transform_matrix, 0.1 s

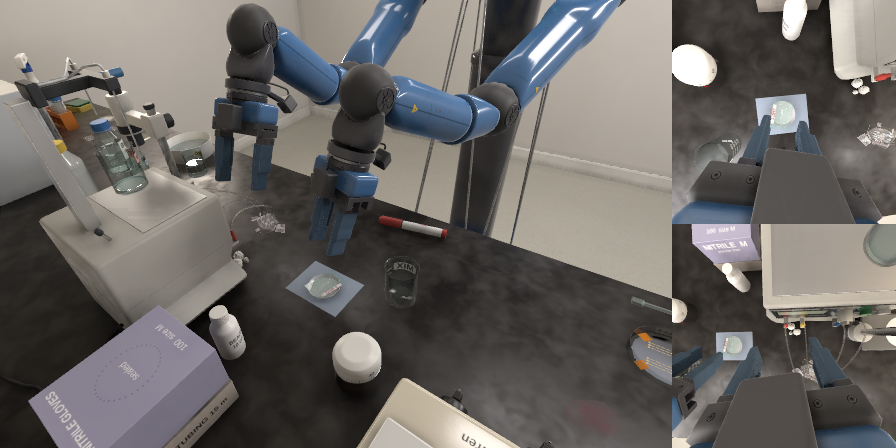R 782 -138 170, 43 6 -90, 15 -99 0, 68. L 767 26 100, 37 -11 -92, -27 -96 0, 37. Camera 1088 324 461, -60 -52 -60, -61 79 -7
right matrix: 0.891 0.145 0.429 0.782 0.130 -0.989 0.065 -0.138 0.434 -0.002 -0.901 0.170; gripper: 0.068
left matrix: 0.886 -0.273 0.375 0.767 -0.249 -0.962 -0.111 0.026 0.391 0.005 -0.921 0.100; gripper: 0.037

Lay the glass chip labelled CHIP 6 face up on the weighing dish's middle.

right matrix: 0.892 0.145 0.428 0.782 0.130 -0.989 0.065 -0.138 0.433 -0.002 -0.901 0.170
left matrix: 0.887 -0.272 0.372 0.755 -0.249 -0.962 -0.110 0.030 0.388 0.005 -0.922 0.130
